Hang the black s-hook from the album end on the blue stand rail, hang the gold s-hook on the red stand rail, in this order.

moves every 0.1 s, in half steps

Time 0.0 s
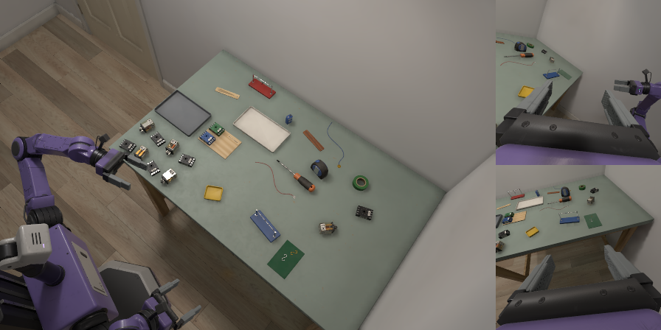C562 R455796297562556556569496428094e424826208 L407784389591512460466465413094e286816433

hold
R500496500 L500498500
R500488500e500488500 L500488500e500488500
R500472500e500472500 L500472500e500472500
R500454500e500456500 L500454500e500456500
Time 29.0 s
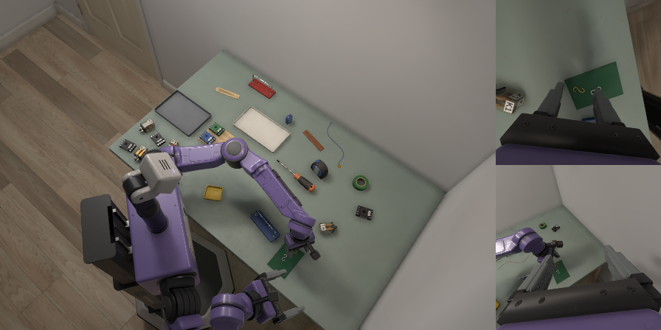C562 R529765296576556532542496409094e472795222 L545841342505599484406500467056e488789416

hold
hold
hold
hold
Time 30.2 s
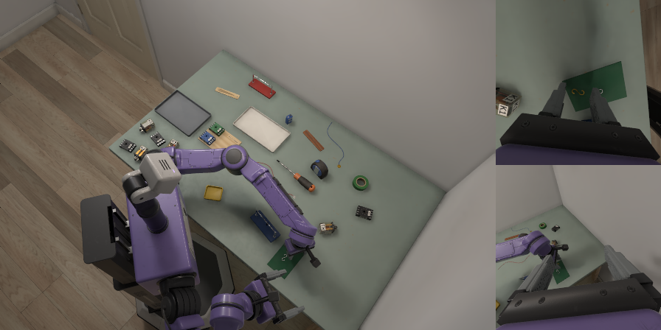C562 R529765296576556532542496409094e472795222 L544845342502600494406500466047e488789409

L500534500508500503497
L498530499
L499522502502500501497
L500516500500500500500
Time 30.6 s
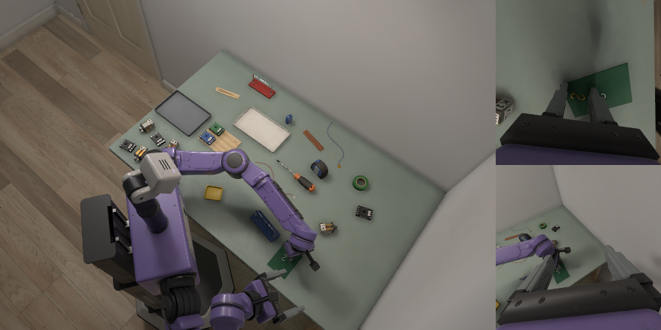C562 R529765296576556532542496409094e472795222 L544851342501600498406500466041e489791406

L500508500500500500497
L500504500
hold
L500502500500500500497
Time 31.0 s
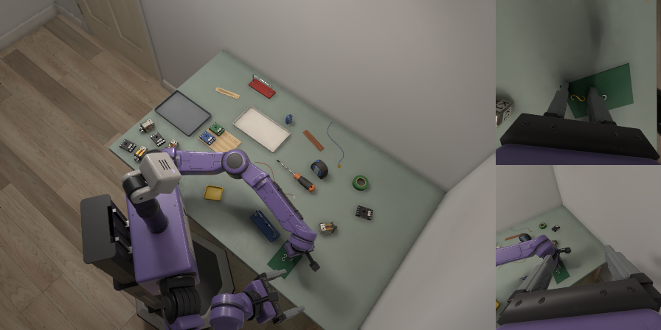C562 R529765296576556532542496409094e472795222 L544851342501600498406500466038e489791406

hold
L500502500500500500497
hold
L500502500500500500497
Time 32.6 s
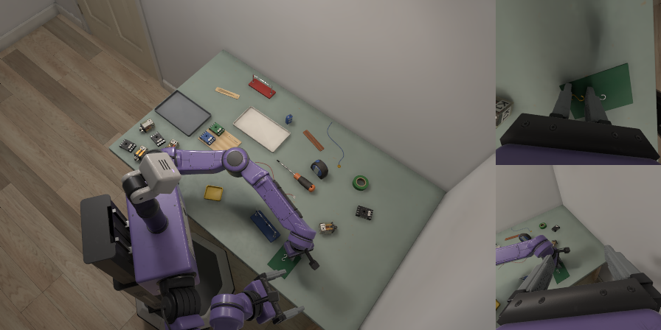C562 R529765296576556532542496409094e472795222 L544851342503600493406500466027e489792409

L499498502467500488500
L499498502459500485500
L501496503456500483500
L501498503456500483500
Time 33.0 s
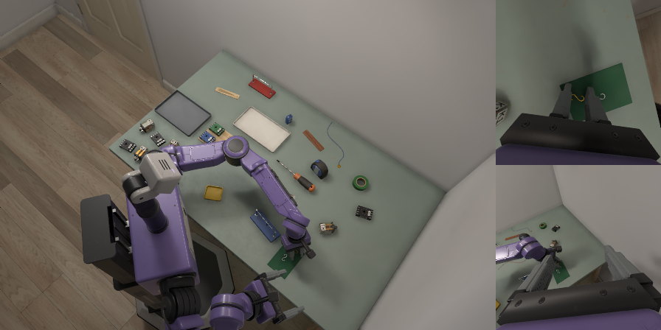C562 R529765296576556532542496409094e472795222 L544850342511595472406500466027e488797423

L501496503458500484500
L499490502466500487500
L499480502477500492500
L499468502486500496500
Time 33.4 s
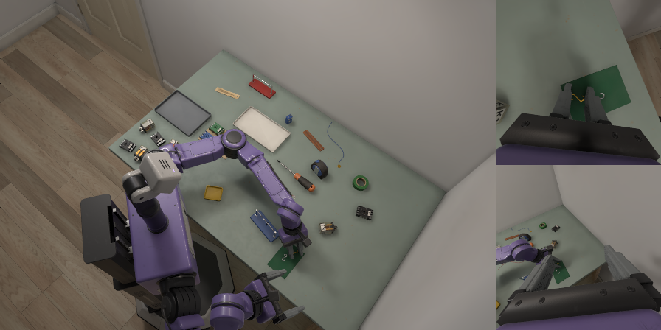C562 R529765296576556532542496409094e472795222 L544848342517587455406500466027e485804434

L500456500
L498450499
L500442500
L501430503
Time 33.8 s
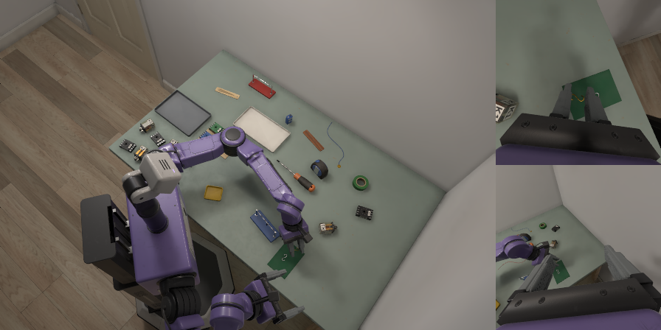C562 R529765296576556532542496409094e472795222 L544840342517586453406500466027e485801435

L497424512500498500500
L491436547499484502500e482478538
L482456589497470505500
L478474620493458507500
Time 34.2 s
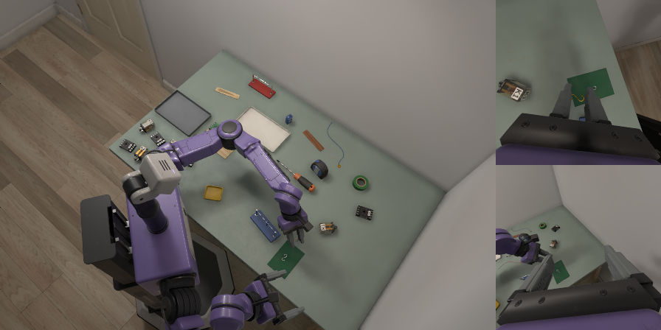C562 R529765296576556533542496409094e472795222 L543831348520586454409499459027e483797440

L475482632490454508500
L473486631487454508500
L474488627487454508500
L476490623487454508500
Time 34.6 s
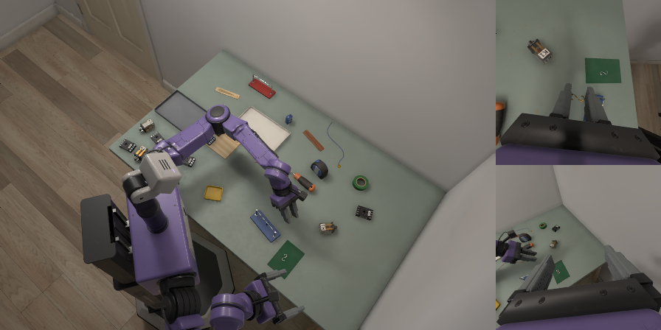C562 R529765296576556533542496409094e472795222 L539827372530584454425491435027e471798458

L475492620487454508500
L475494620487454508500
L475494618486454507500
L476494616486454507500
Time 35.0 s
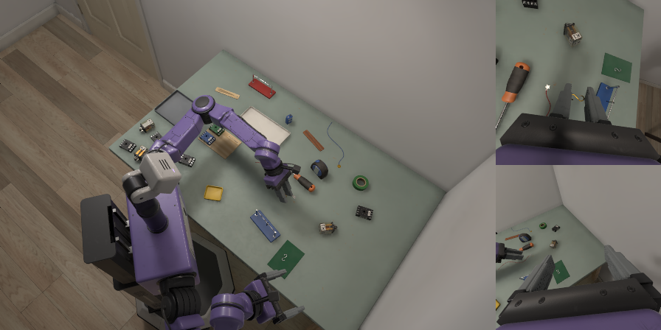C562 R529765296576556532542496409094e472795222 L535826391538582457445483419027e457800471

L475494613484454506500
L475494613481454507500e405514542
L476496612481454507500e402516539
L478496610479456506500
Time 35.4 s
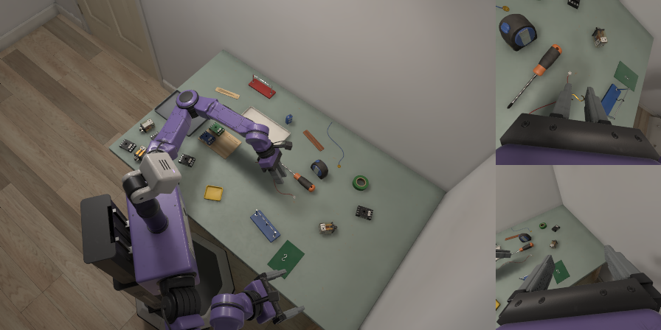C562 R529765296576556532542496409094e472795222 L531825410546579459468472409027e441802478

L478496610479456506500
L477496607478456504500
L479496601479460503500
L484498571484472502500
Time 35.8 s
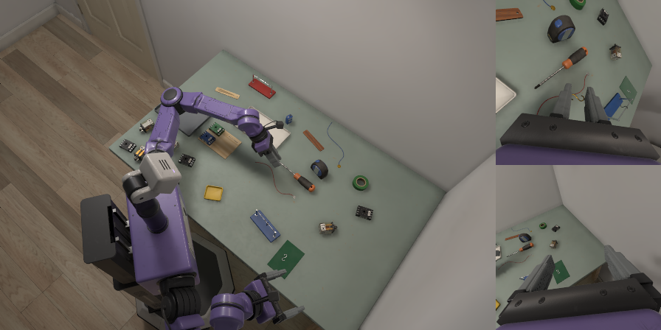C562 R529765296576556532542496409094e472795222 L528824428554575462491460409027e425803482

L491500539
hold
hold
L501500498502500501500
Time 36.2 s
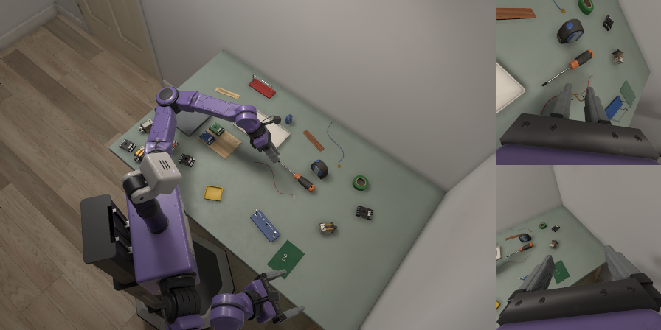C562 R529765296576556532542496409094e472795222 L527824431555574462495458409027e421802482

hold
L500500500
hold
hold
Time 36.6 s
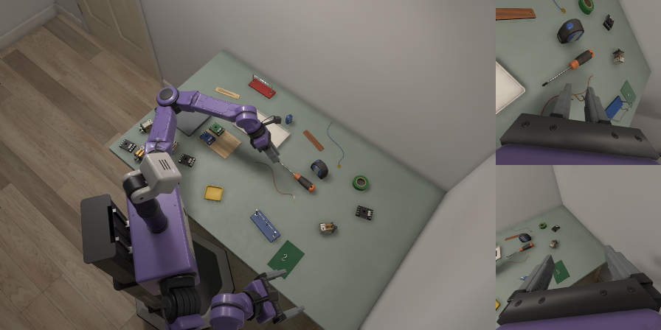C562 R529765296576556532542496409094e472795222 L527824431555575463495459409027e421802482

L494500534492486502500
L486498568482472502500
L482498596474462502500
L477498603473460501500
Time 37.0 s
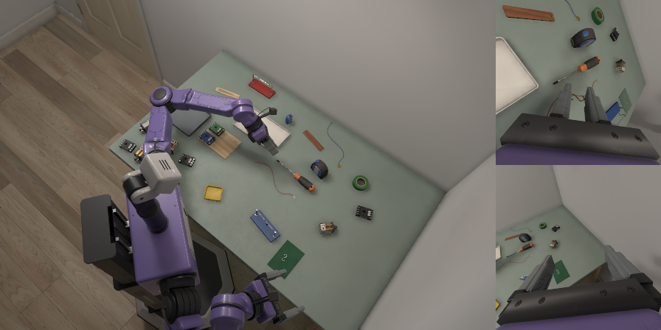C562 R529765296576556532542496409094e472795222 L525824441560572464509450414027e415802482

L479498604473460501500
L479500604473460501500
L480500602473460501500
L479500601470460502500
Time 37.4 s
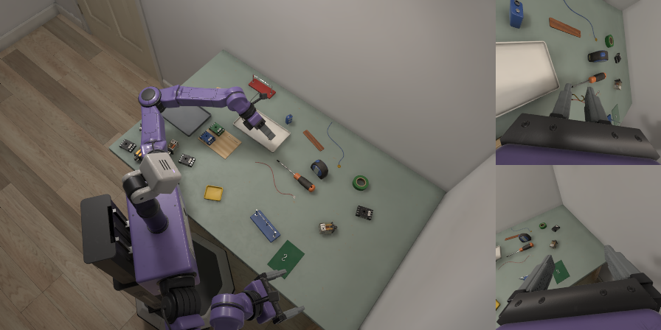C562 R529765296576556532542496409094e472795222 L522824458567567468527437427027e404801481

L480500599470462502500
L480500599468462501500
L481502598469464499500
L481502598468462498500
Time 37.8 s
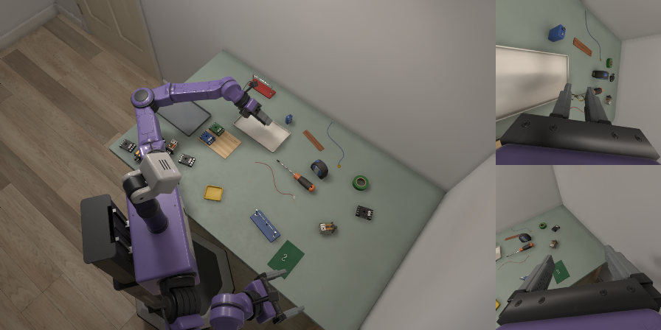C562 R529765296576556532542496409094e472795222 L519824474573562471541426447027e397801480

L481502598468464498500e476492489
L482502596465464498500
L482504596465466498500
L485504595466466497500
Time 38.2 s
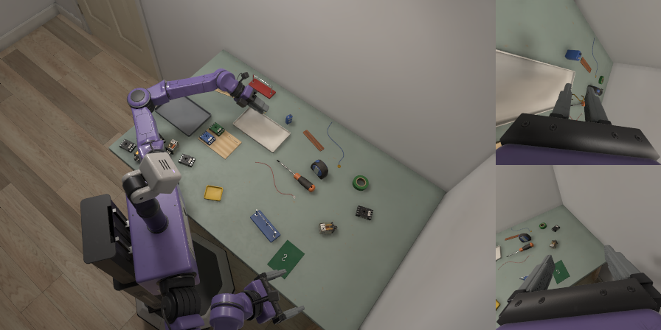C562 R529765296576556532542496409094e472795222 L516825488578557474549418469027e393800478

L485506595466466497500
L486506594464468496500
L486508594463468495500
L487508592463470495500
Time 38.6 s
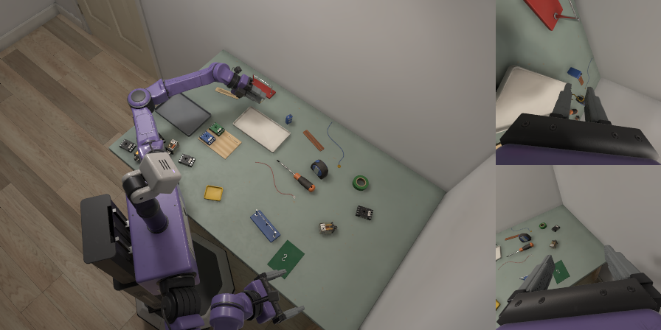C562 R529765296576556532542496409094e472795222 L514826506584549479550413499027e393801478

L488510590463470495500
L489512589462470496500
L490514587461470493500
L493514587461472493500
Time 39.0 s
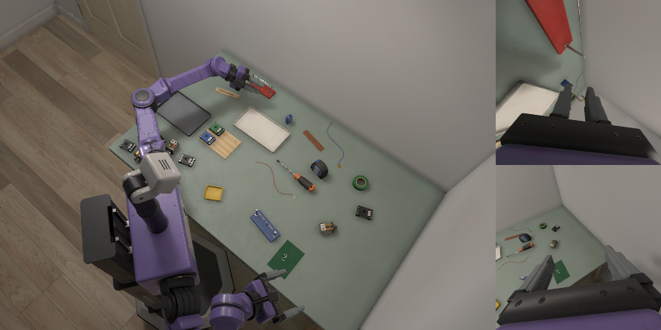C562 R529765296576556532542496409094e472795222 L512828521589543483546415526027e396802479

L495518580462474492500
L500516572466478494500
L502518559476484496500
L503516543
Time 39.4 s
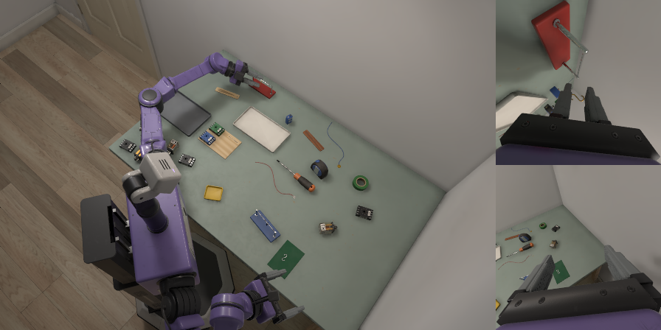C562 R529765296576556532542496409094e472795222 L512831532592537486539421546027e402803481

L502512526
L501506513
hold
hold
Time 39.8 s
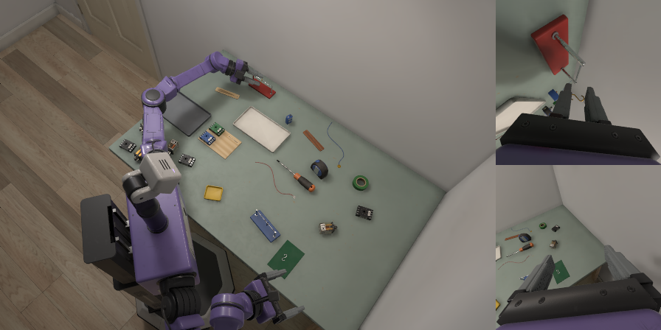C562 R529765296576556532542496409094e472795222 L512832535592537487539421547027e404803481

hold
L500500500
hold
hold
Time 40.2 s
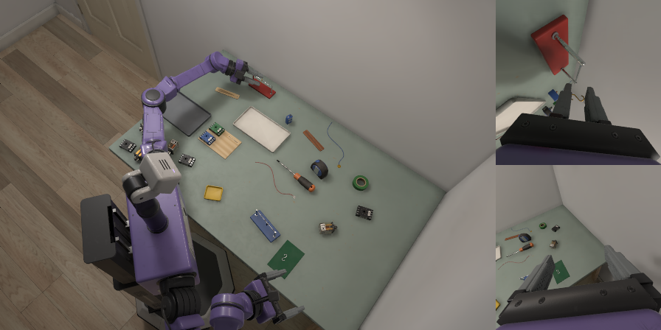C562 R529765296576556532542496409094e472795222 L512832535592537487539421547027e404803481

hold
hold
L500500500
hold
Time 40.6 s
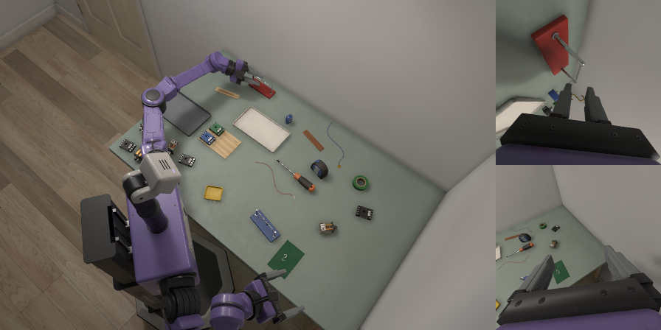C562 R529765296576556532542496409094e472795222 L512832535592537487539421547027e404803481

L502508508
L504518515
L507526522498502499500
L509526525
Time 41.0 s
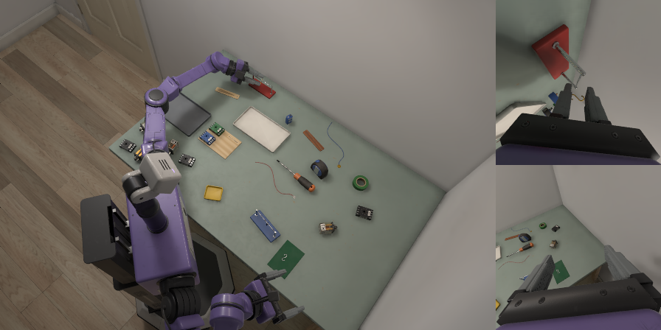C562 R529765296576556532542496409094e472795222 L513835537592537486539421547027e407804482

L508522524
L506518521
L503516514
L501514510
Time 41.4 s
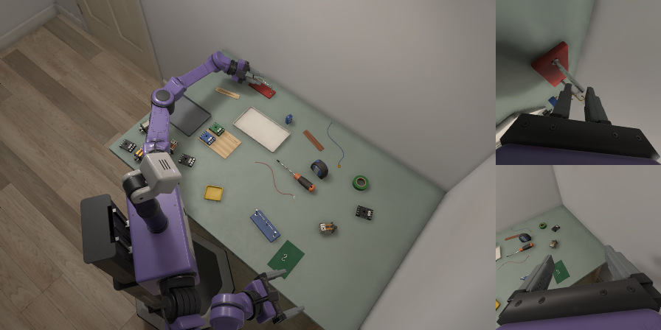C562 R529765296576556532542496409094e472795222 L514838541592536486539421547027e413805482

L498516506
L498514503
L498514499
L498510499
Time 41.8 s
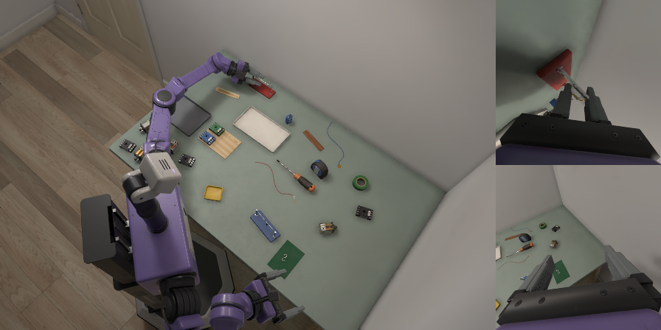C562 R529765296576556532542496409094e472795222 L514840541592536486539421547027e414806482

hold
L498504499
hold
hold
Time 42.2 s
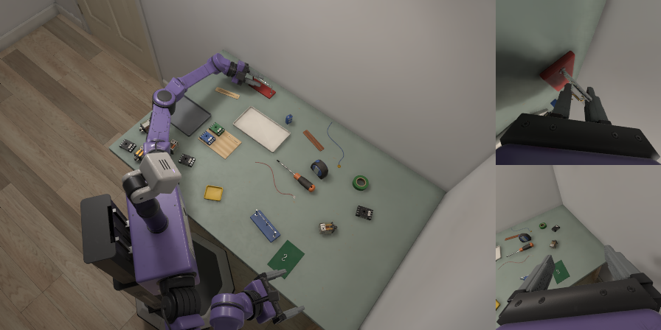C562 R529765296576556532542496409094e472795222 L514841541592536486539421547027e414806482

hold
hold
hold
hold
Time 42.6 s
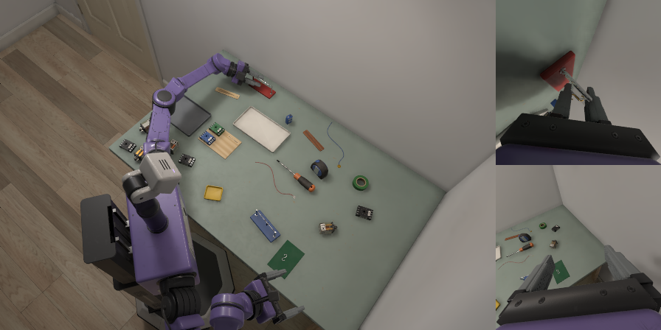C562 R529765296576556532542496409094e472795222 L514841541592536486539421547027e414806482

hold
hold
hold
hold
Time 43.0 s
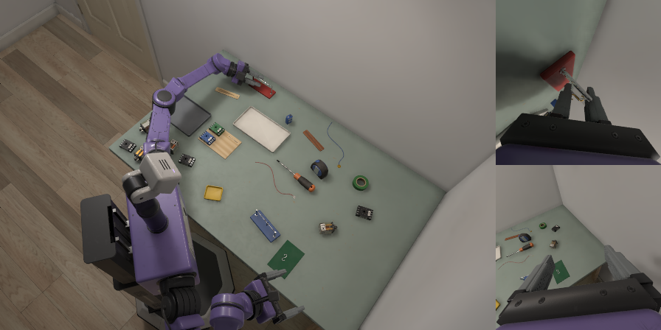C562 R529765296576556532542496409094e472795222 L514841541592536486539421547027e414806482

hold
hold
hold
hold
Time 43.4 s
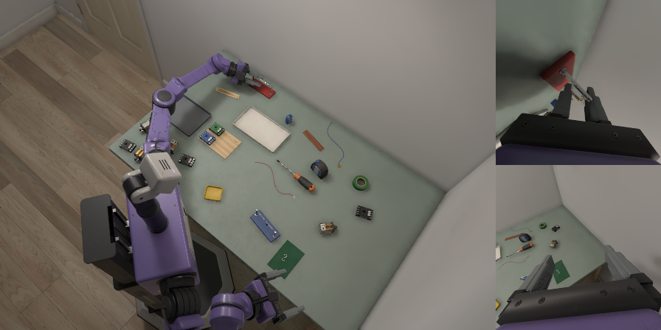C562 R529765296576556532542496409094e472795222 L514841541592536486539421547027e414806482

hold
hold
hold
hold
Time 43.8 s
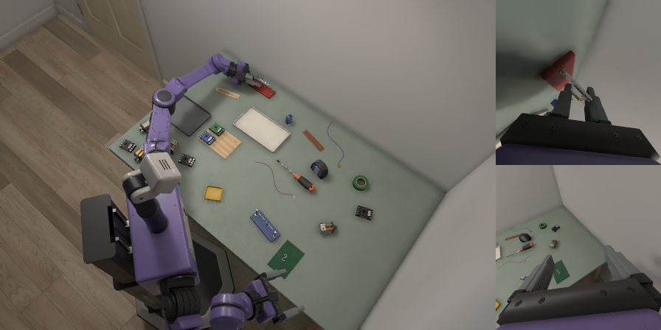C562 R529765296576556532542496409094e472795222 L514841541592536486539421547027e414806482

hold
hold
hold
hold
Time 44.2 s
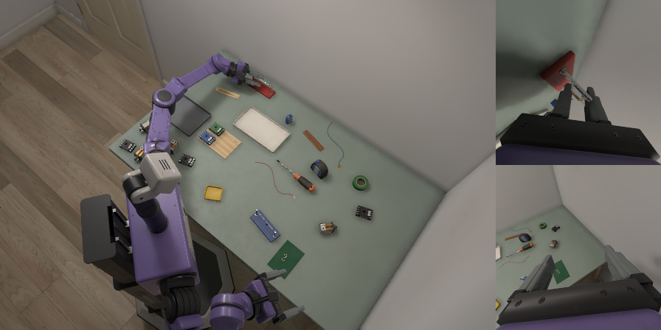C562 R529765296576556532542496409094e472795222 L514841541592536486539421547027e414806482

hold
hold
hold
hold
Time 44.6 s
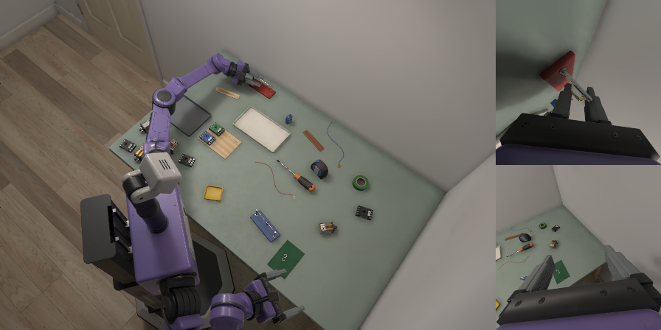C562 R529765296576556532542496409094e472795222 L514841541592536486539421547027e414806482

hold
hold
hold
hold
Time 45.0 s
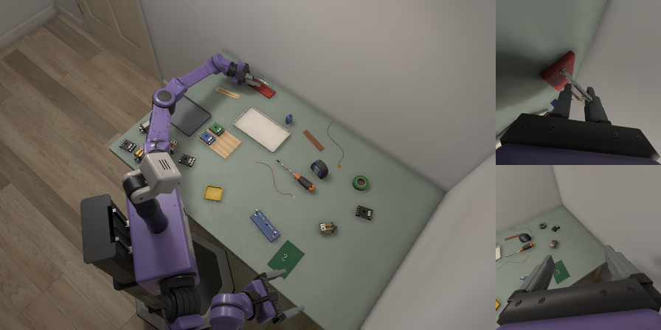C562 R529765296576556532542496409094e472795222 L514841541592536486539421547027e414806482

hold
hold
hold
hold
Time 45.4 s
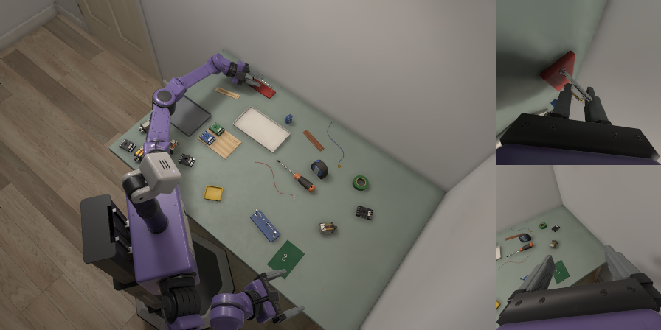C562 R529765296576556532542496409094e472795222 L514841541592536486539421547027e414806482

hold
hold
hold
hold
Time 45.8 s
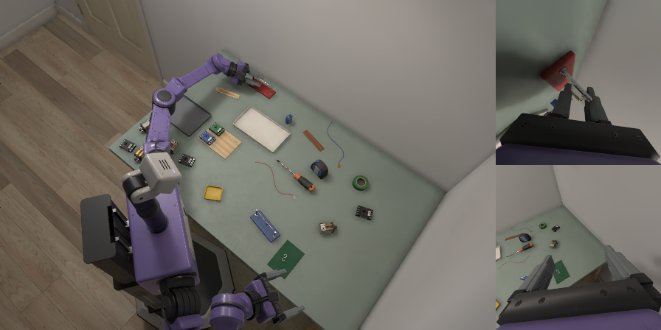C562 R529765296576556532542496409094e472795222 L514841541592536486539421547027e414806482

hold
hold
hold
hold
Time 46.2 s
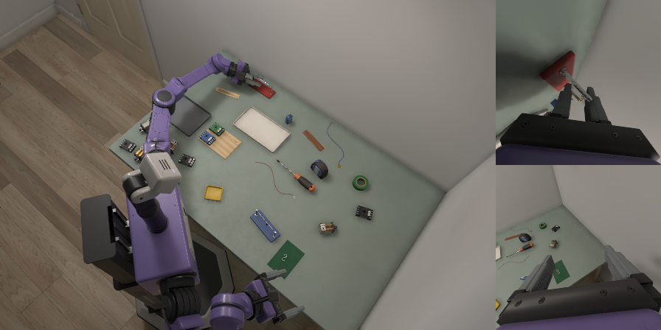C562 R529765296576556532542496409094e472795222 L514841541592536486539421547027e414806482

hold
hold
hold
hold
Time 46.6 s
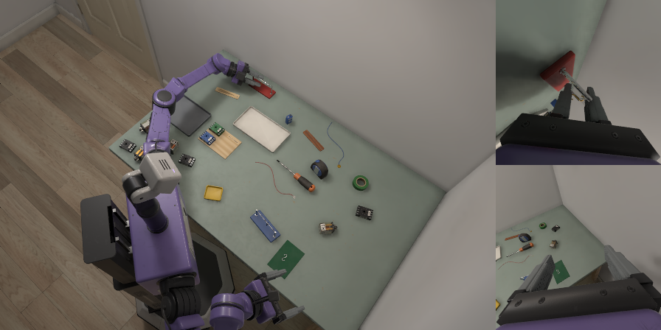C562 R529765296576556532542496409094e472795222 L514841541592536486539421547027e414806482

hold
hold
hold
hold
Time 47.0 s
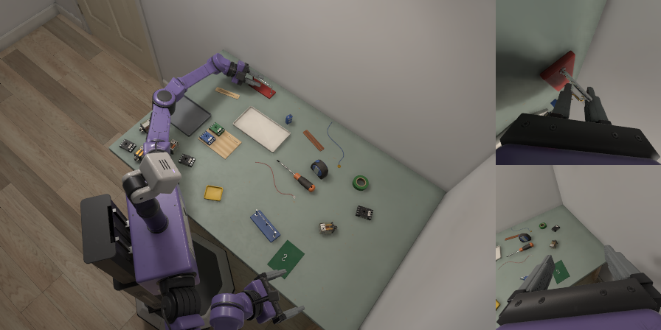C562 R529765296576556532542496409094e472795222 L514841541592536486539421547027e414806482

hold
hold
hold
hold
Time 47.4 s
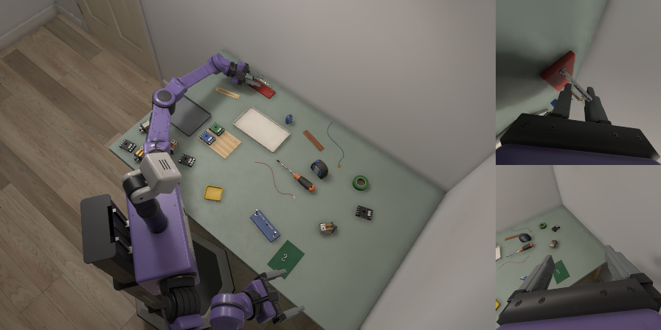C562 R529765296576556532542496409094e472795222 L514841541592536486539421547027e414806482

hold
hold
hold
hold
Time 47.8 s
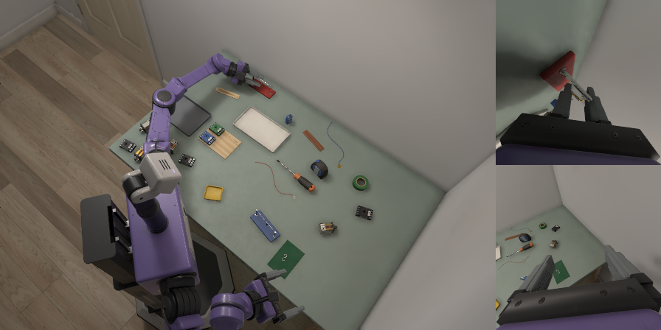C562 R529765296576556532542496409094e472795222 L514841541592536486539421547027e414806482

hold
hold
hold
hold
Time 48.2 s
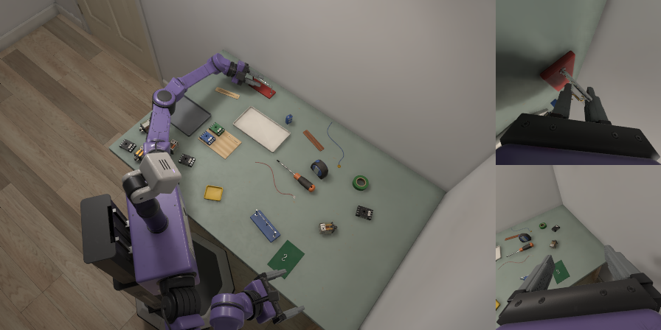C562 R529765296576556532542496409094e472795222 L514841541592536486539421547027e414806482

hold
hold
hold
hold
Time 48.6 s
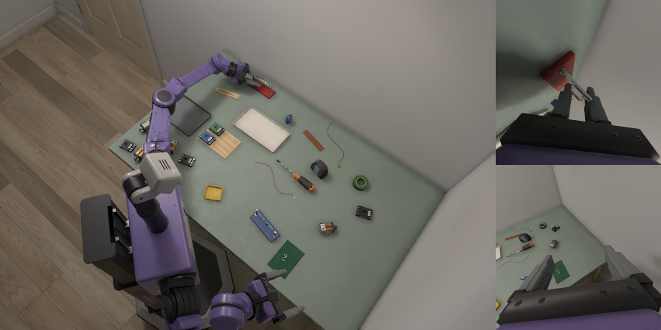C562 R529765296576556532542496409094e472795222 L514841541592536486539421547027e414806482

hold
hold
hold
hold
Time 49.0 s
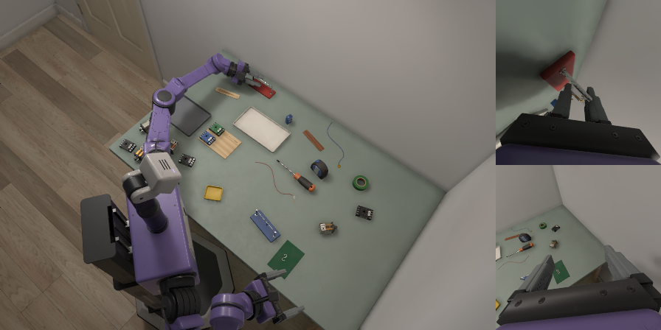C562 R529765296576556532542496409094e472795222 L514841541592536486539421547027e414806482

hold
hold
hold
hold
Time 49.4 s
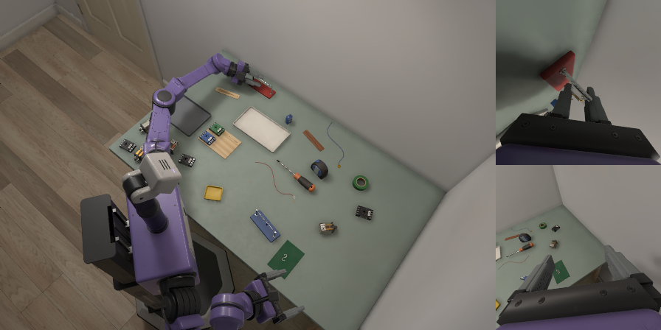C562 R529765296576556532542496409094e472795222 L514841541592536486539421547027e414806482

hold
hold
hold
hold
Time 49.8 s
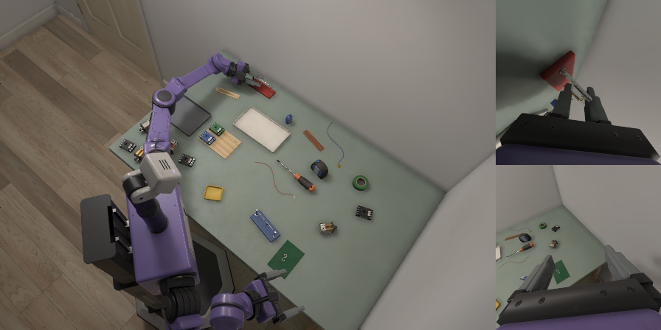C562 R529765296576556532542496409094e472795222 L514841541592536486539421547027e414806482

hold
hold
hold
hold
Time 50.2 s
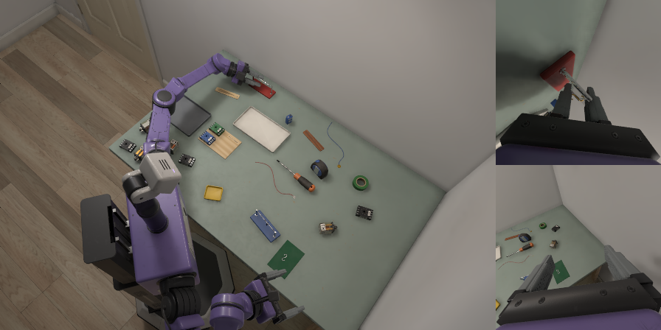C562 R529765296576556532542496409094e472795222 L514841541592536486539421547027e414806482

hold
hold
hold
hold
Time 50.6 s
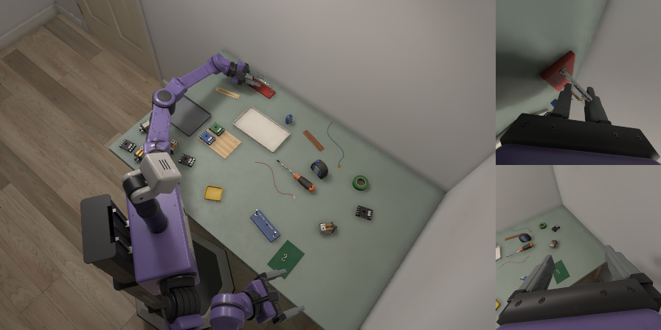C562 R529765296576556532542496409094e472795222 L514841541592536486539421547027e414806482

hold
hold
hold
hold
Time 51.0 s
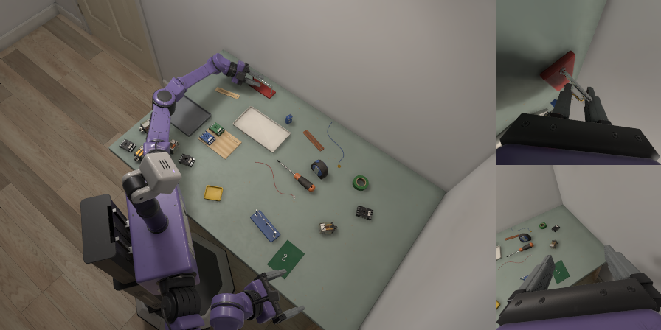C562 R529765296576556532542496409094e472795222 L514841541592536486539421547027e414806482

hold
hold
hold
L500500500500500500519
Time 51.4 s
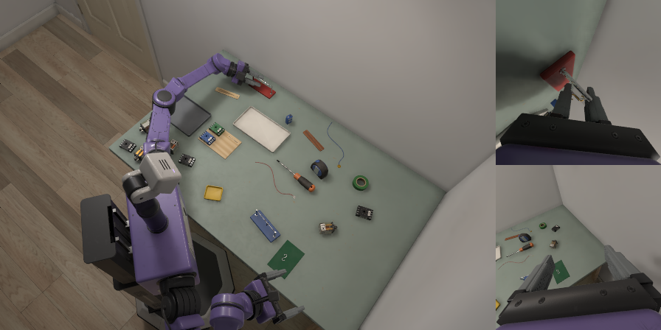C562 R529765296576556532542496409094e472795222 L514841541592536486539421547027e414806482

hold
hold
hold
hold
